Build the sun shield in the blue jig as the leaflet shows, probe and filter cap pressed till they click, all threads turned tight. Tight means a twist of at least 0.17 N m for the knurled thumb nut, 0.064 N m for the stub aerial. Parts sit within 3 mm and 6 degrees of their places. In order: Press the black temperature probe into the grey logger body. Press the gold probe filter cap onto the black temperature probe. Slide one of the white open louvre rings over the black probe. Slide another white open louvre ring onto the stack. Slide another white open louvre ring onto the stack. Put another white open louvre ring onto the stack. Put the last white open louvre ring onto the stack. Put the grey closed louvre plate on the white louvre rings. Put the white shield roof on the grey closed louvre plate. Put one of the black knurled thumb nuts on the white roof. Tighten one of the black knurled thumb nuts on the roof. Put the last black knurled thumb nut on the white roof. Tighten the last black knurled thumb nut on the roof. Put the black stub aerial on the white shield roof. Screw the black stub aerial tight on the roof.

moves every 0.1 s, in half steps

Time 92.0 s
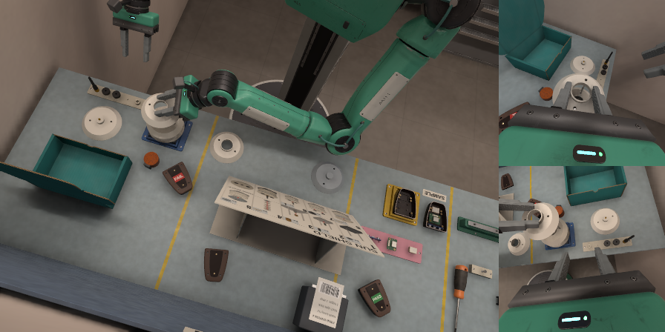C570 R435704399486582444403501524050e435626516 L454710363418558503503499600040e587708349

L502558501
L502570501
L502560501
L504546501
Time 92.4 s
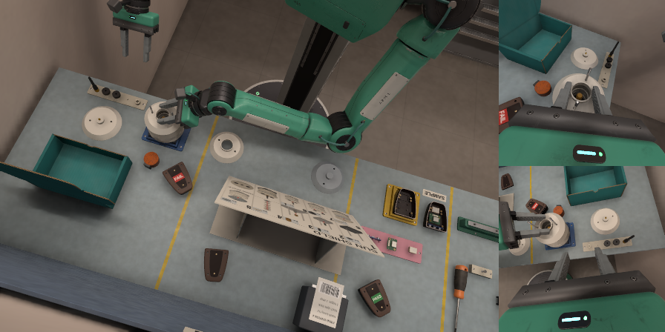C570 R435704399486582444403501524050e435626516 L454724363418558503503499600040e589711352

L504532501
L504516499
L502504499
hold
hold
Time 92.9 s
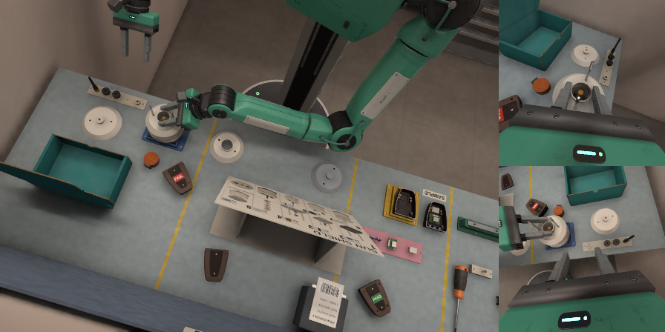C570 R435704400486582444403501524050e435626516 L454726363418558503503499600040e590712353

L504502499500500500510
hold
hold
hold
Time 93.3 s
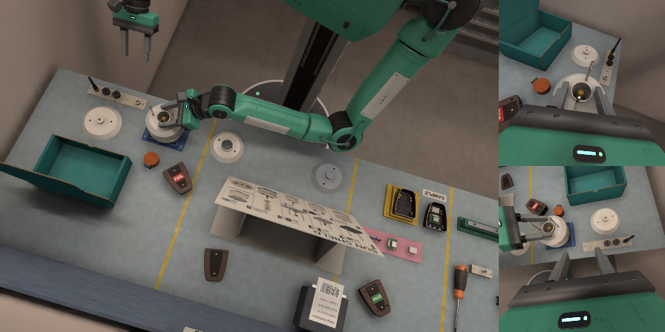C570 R435704399486582444403501524050e435626516 L454726363418557503503499600050e591712353

L502486499
L502456499
L502424499
L504408501
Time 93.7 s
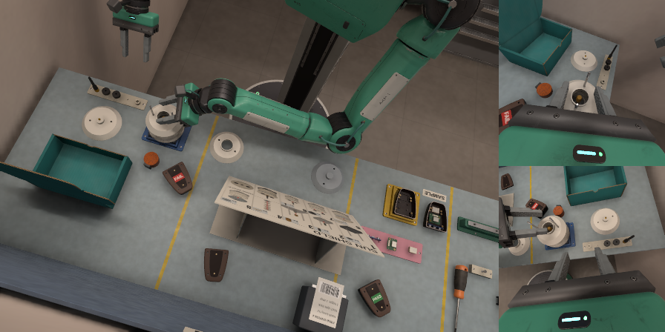C570 R435704399486582444403501524050e435626516 L454717363418558503503499600050e589710351

L520416498501502496503
L550438492500504492500
L582466480499506488500
L605488476499508484500
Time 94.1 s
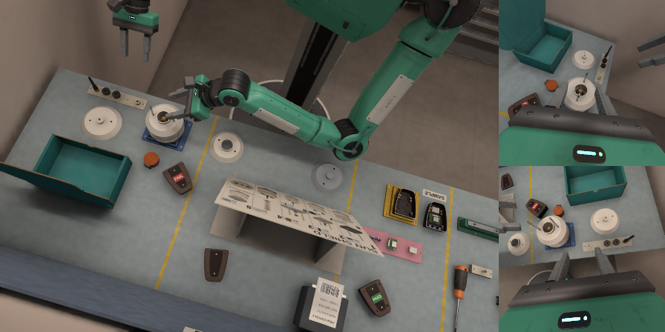C570 R435704399486582444403501524050e435626516 L465705360422563505506499600053e592707344

L615500473498510480500
L617504474496512480500
L616514475496510480500
L614532475497510482500
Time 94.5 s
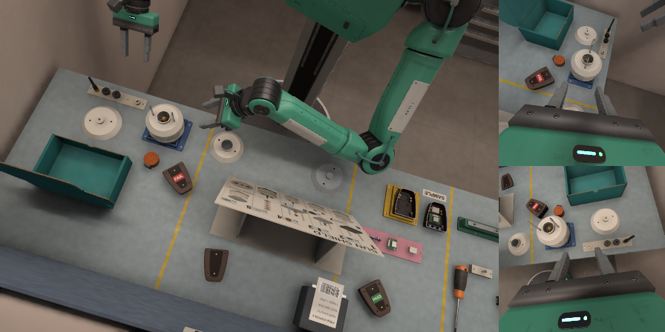C570 R435704399486582444403501524050e435626516 L489707355432573509513500599053e608705334

L602554477497508482500
L588578479497508484500
L573592485499506488500
L565594485499504490500
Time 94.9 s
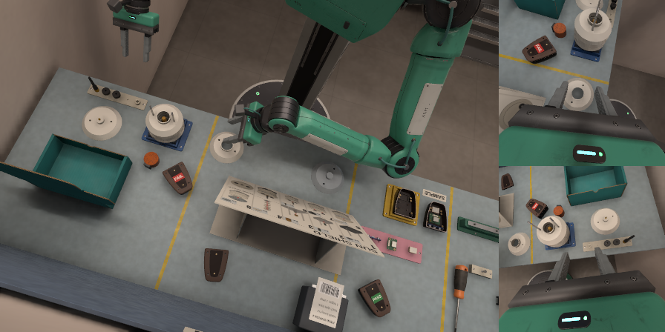C570 R435704399486582444403501524050e435626516 L506724351440579511518500598053e626706332

L553582489500504492500
L541562492498504494500
L526538497499502496500
L513516496
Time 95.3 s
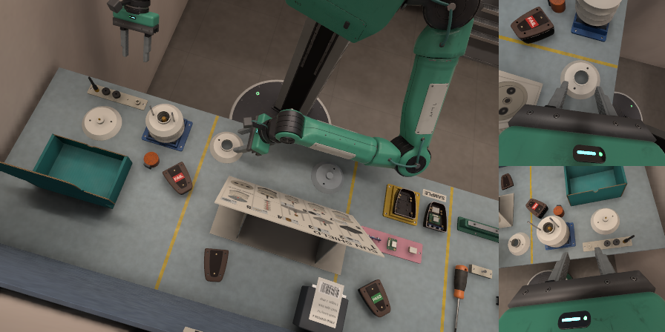C570 R435704399486582444403501524050e435626516 L513735349444582511519500598053e635707334

hold
hold
hold
L483512505
L465526510
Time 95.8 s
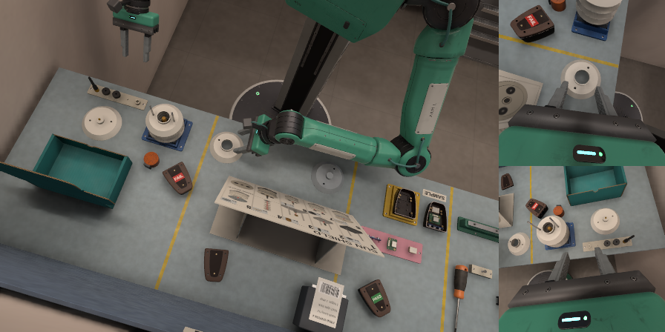C570 R435704399486582444403501524050e435626516 L512736349444582511519500598053e635707334

L455536511
L461540509
L474538505498500501500
L488530503
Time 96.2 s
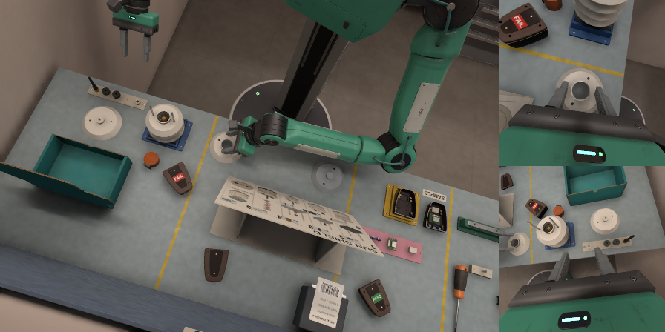C570 R434704399486582444403501524050e435626516 L504745351444582511520500598053e627710337

L499516502
hold
hold
L502498499500500500460
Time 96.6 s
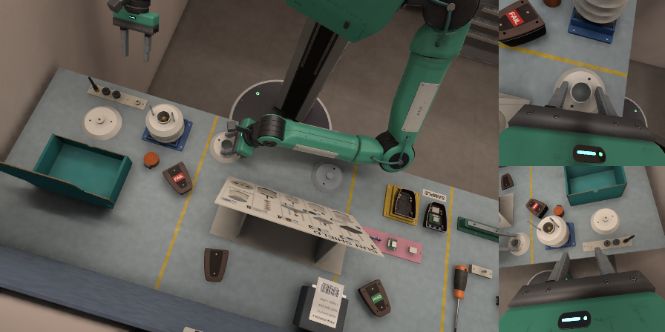C570 R435704399486582444403501524050e435626516 L503747351444582511520501598053e627711338

L502498499500500500460
L502498499500500500460
L502498501500500500490
L502498501500500500490
L502498501500500500490
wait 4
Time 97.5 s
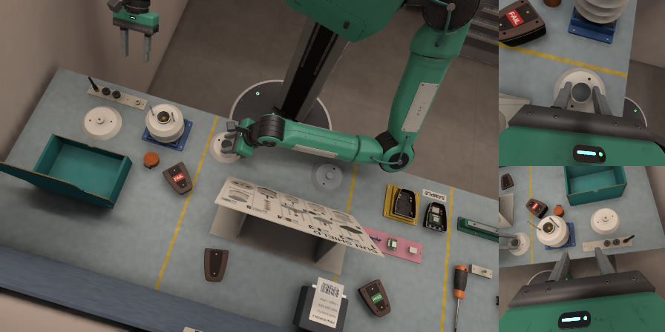C570 R435704399486582444403501524050e435626516 L503747351444582511520500598041e627711338

L502472501
L502446501
L500432500
L494432502500498500500
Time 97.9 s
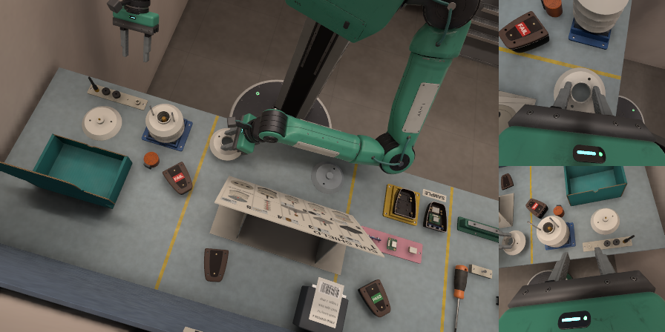C570 R435704399486582444403501524050e435626516 L503740351444582511520500598041e625709336

L485430504500496500500
L475430507500494500500
L465424510500494500500
L455414511500492500500
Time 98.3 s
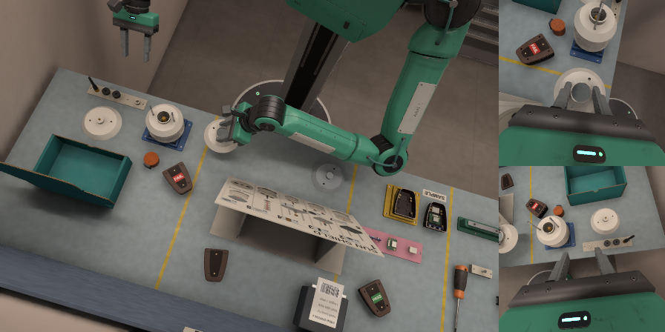C570 R435704399486582444403501524050e435626516 L498724352444582509516500599041e617706333

L448406513500490500500e414480498
L444406514500488500500
L434414517500486500500
L422426518498482501500
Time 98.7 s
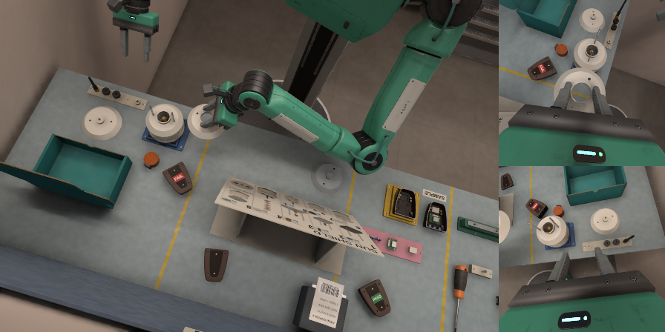C570 R435704399486582444403501524050e435626516 L485705355444582504508500600041e598701333

L411450524499480502500
L403476526499480502500
L403504526500480500500
L411524524500482500500e426466526
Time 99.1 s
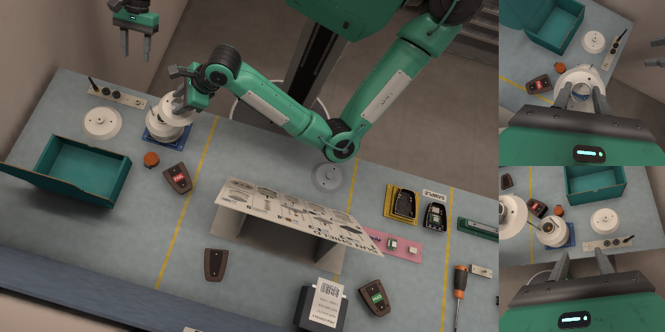C570 R435704399486582444403501524050e435626516 L465700360444583496493500600041e577694339

L432532518501484502500e449460504
L455528509499490502500e465464495
L480516504e482480497
L496504501500498500500e491492498
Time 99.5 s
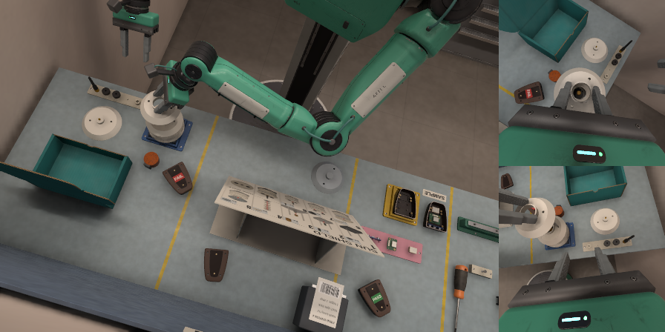C570 R435704399486582444403501524050e435626516 L454705363444582491486501599041e569688340

hold
hold
L502504501501502502500
L501512502501502504500
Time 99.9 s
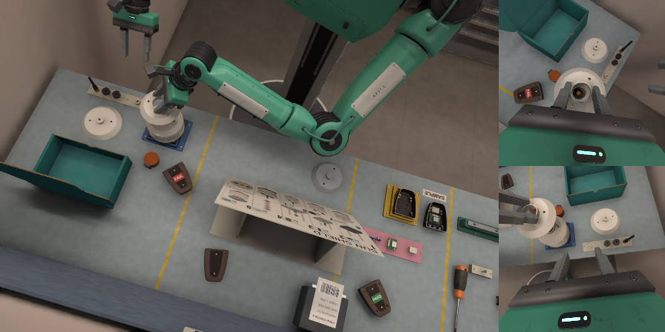C570 R435704399486582444403501524050e435626516 L454705363444582491485501599041e569688339

L502516501
L502516501
L504514501
L504512501
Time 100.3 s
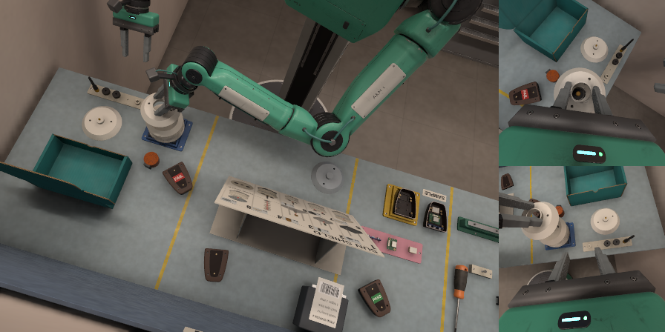C570 R435704399486582444403501524050e435626516 L453709363443582492486500599041e571690340

L504506501
hold
L502498499
hold
L502502501
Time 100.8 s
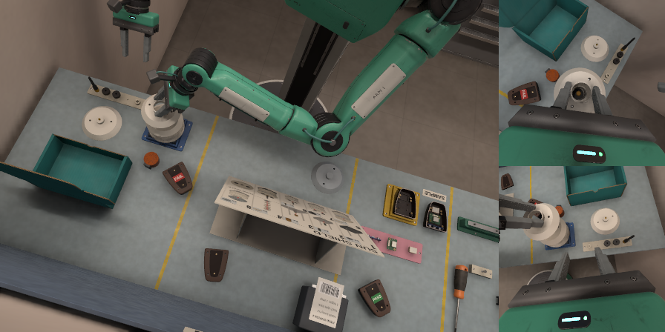C570 R435704399486582444403501524050e435626516 L453710363443582492486500599041e571690340

L502522501
L504544501
L504552501
L502546501
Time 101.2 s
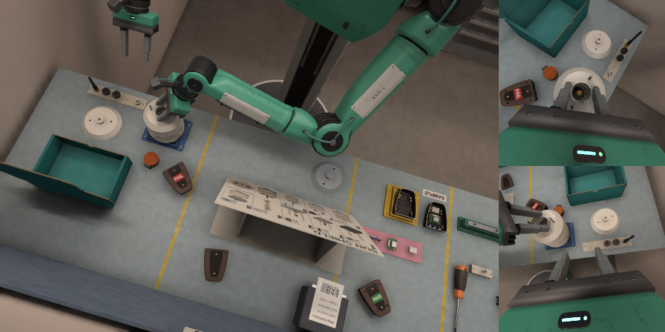C570 R435704399486582444403501524050e435626516 L454719363443582492486500599041e573693341

L502534501
L504522499
L504510501
L504506501
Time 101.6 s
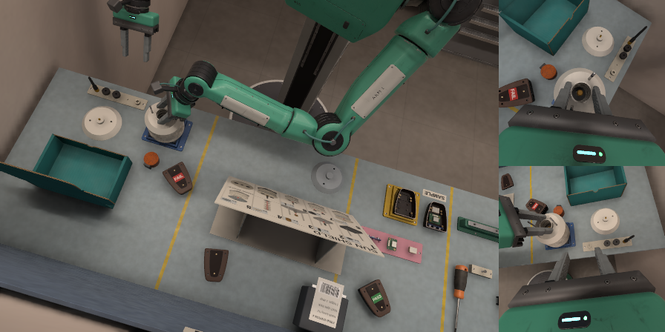C570 R435704400486582444403501524050e435626516 L453723363442581491486500599041e574695342

hold
hold
L504506501502500499510
L504506501502500499509
hold
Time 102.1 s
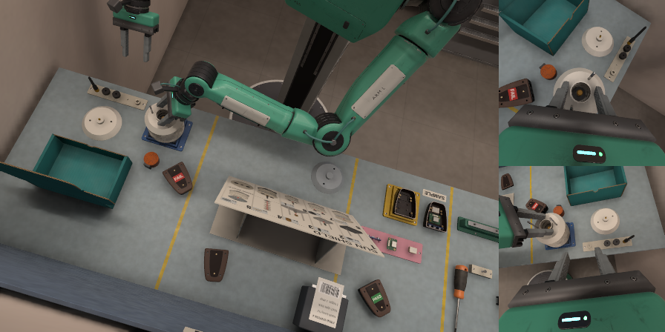C570 R435704399486582444403501524050e435626516 L453723363442581492486500599051e574695342

hold
L513492500
L530468504
L543440506
L555424509
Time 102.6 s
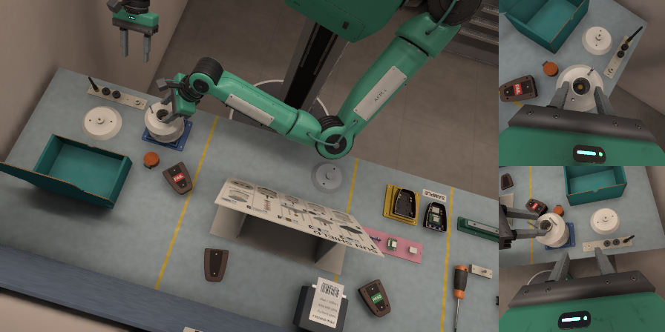C570 R434704399486582444403501524050e435626516 L457719363443581492486499599050e576694340

R518496491501498502487 L563430502500498500500
R542498471501492502500 L570444490499496498500
R565498452500484500500 L580464473499494498500e550506473
R582496437500480500500 L592482457500490500500
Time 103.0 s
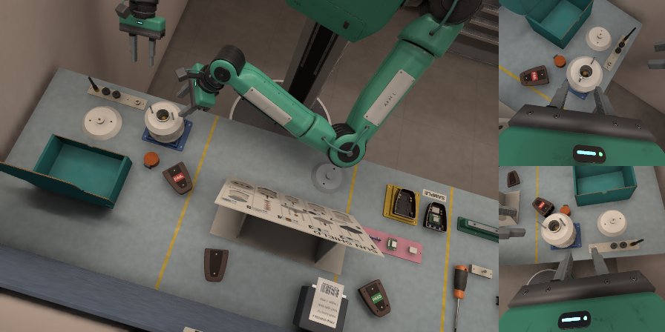C570 R442704394489582443402500519037e433637514 L472706362443582490483500599050e584694333

R592496430498478501500 L602496450500488500500
R596496428498478501500 L605498447500488500500
R596496430498478501500 L605498447501490498500
R594496431500478500500 L605498447501490498500
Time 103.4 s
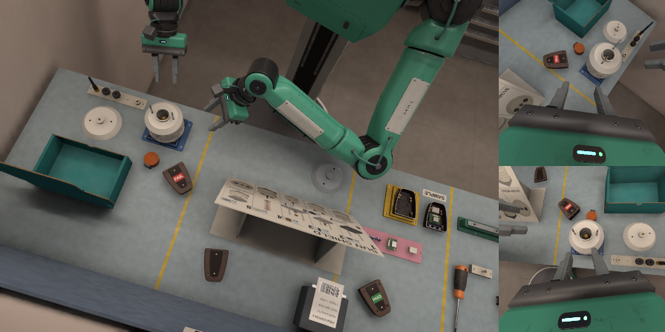C570 R461704379498581442400500503037e433664499 L493705351444582486475499597050e604697327

R594498431500476500500 L605498445500488500500
R594498431498476501500 L605498445500488500500
R595500433498478501500 L603498447500488500500
R598502436498478501500 L603496447499488498500
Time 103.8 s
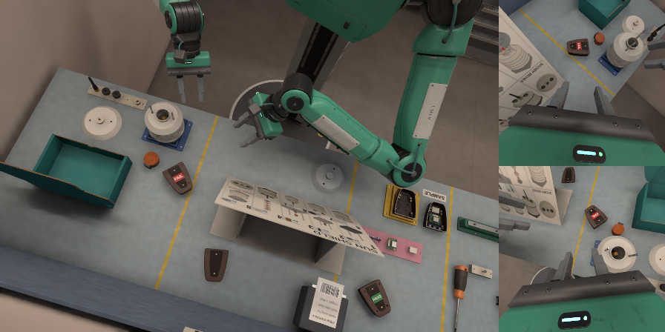C570 R480704364508581442401500487037e436683477 L514705339445582482467499594050e626696323

R599506440498476501500e526550395 L603498447499488498500
R602510443500476500500e529542398 L603498447500488500500
R604514449500476500500 L603498447500488500500
R605516453498476499500 L603496447500488500500
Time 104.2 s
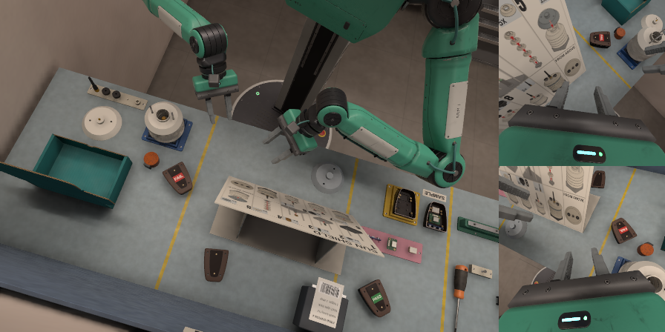C570 R501707352517581444405500470037e443692455 L536704328447582477459499591050e650691322

R605522459498476499500 L603496447500488500500
R604526464499478498500 L601498448499488498500
R606530469500478500500 L601498448499488498500
R607532475498478501500 L601498448500488500500
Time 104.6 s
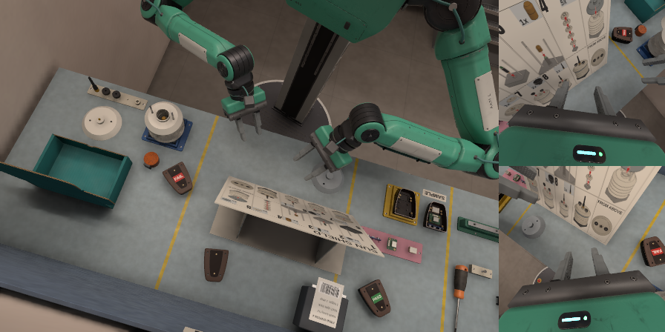C570 R523713344527581448411500454037e453700440 L557704317450582472451500587050e675679326

R607534480498478499500 L602496450500488500500
R606538484498478499500 L602496450500488500500
R604540484499478498500 L601496448500488500500
R604540486499476498500 L600498448499488498500
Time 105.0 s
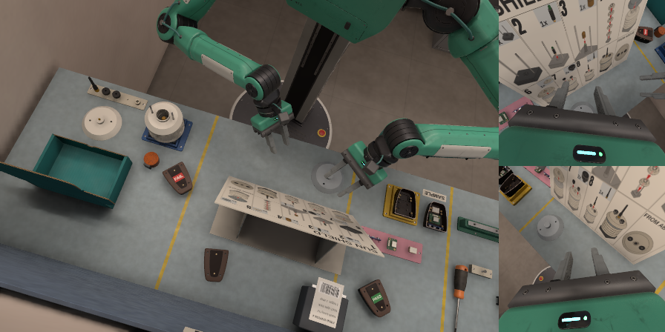C570 R543720340534580451418500442037e465705429 L576704307452582469445499583050e698658334

R604540486498478499500 L598498451499488498500
R604540486498478501500 L596498451500490500500
R602538487500478500500 L585496457500490500500
R600536486499478498500 L564496469500492500500
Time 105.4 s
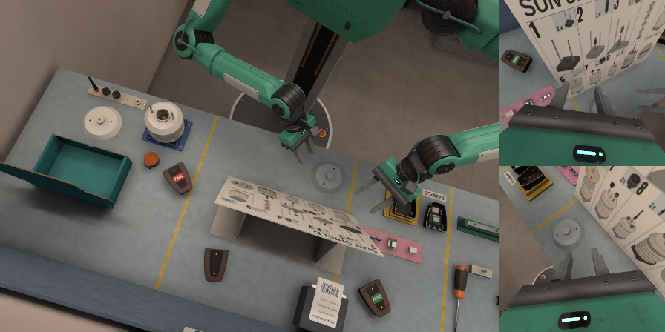C570 R567730336543580458430500428037e478708419 L599703295455582465438500578050e709631341

R586532488499482498500 L539498483
R564524492498486499500 L517498493
R539514497498492501500
R515506502500496500500
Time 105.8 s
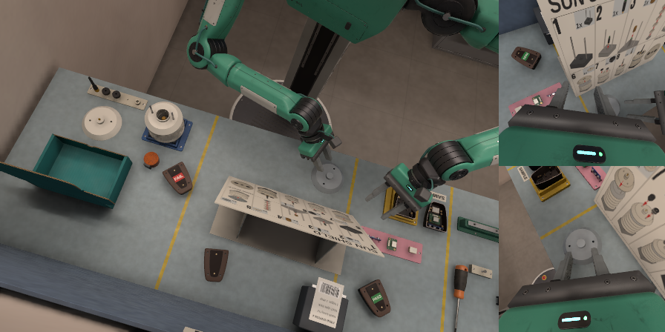C570 R582736333547580463438500421037e487709414 L604703292455582464437500577050e710624343

hold
hold
L499498504
hold
hold
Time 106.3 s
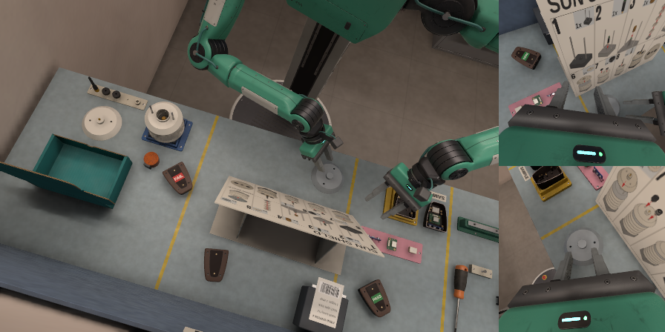C570 R582736333548580463439500421037e487709413 L604703292455582464437500577050e710624343

R497498503 L498500507
R495498504 L496500507
hold
hold
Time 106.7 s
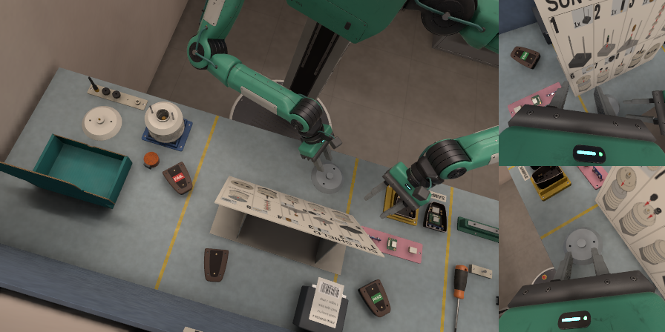C570 R581736333548580463439500421037e487709413 L604704293456582464437500577050e710625343

hold
R516512491
R532528480500502500500
R539538476
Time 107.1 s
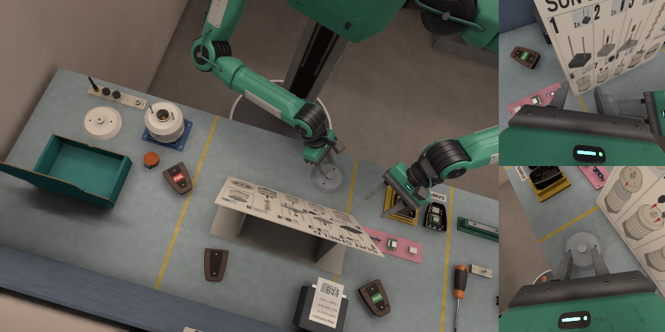C570 R586740331547580463438500421037e490710412 L604704293456582464437500577050e710625343

R533540478
R523538485
R513532494
R504518499498502499500
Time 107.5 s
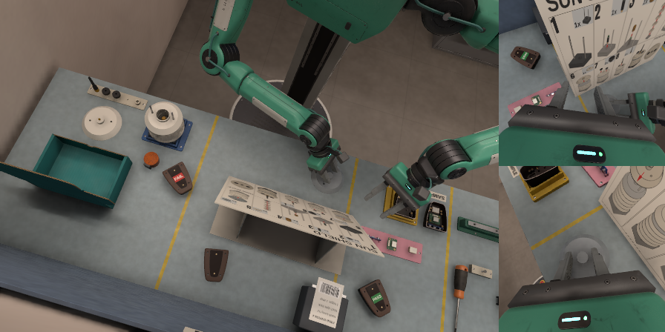C570 R590748327547580463438500421037e496711411 L604704293456582464437500577050e710625343

hold
R499498502
hold
R501498502500500500462
hold
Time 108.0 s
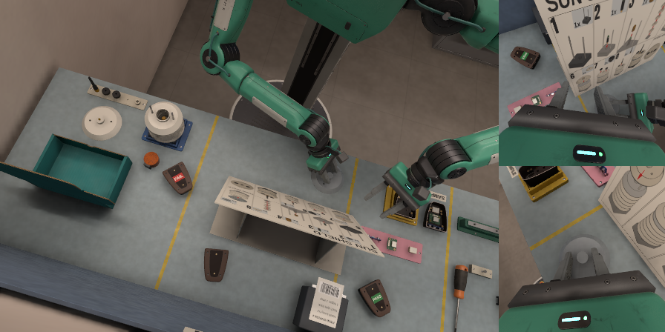C570 R590748327547580462438500422036e497711411 L604704293455582464437500577050e710625343

hold
hold
hold
hold
R499472502
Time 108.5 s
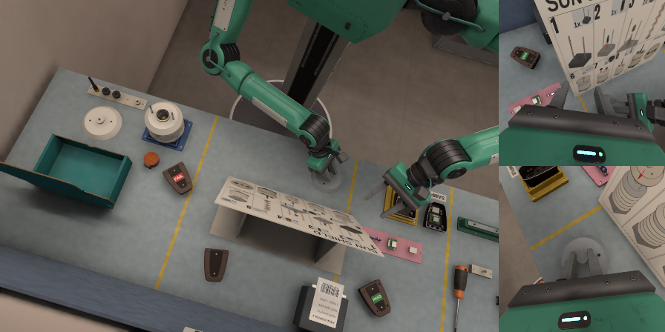C570 R590748327547580462438500422022e497711411 L604704293456582464437500577050e710625343

R497444503
R493430504500502500500
R486432508500504500500
R470438513500508500500
